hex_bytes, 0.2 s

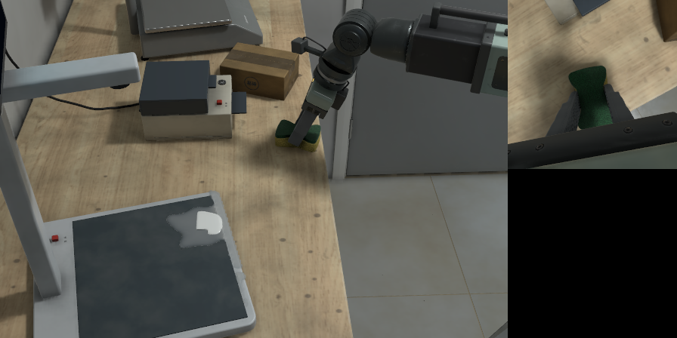R 74 815 1043, -36 93 10, 28 0 96, 39. Camera 840, -1 66 75, 100 2 0

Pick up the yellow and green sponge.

800800800800800800AC7
